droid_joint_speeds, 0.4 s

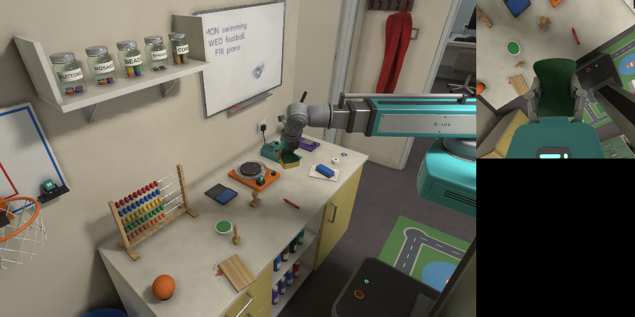R joints -36 36 33 -18 -82 67, 552 287 389, 29 -17 -94, -50 -87 0, 40. Torso joints 789. Camera 60 1060 955, 58 -61 -54, -74 -67 -4

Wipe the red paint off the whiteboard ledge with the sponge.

[0.28, 0.036, 0.036, 0.08, 0.14, -0.45, 0.46, 0.000]
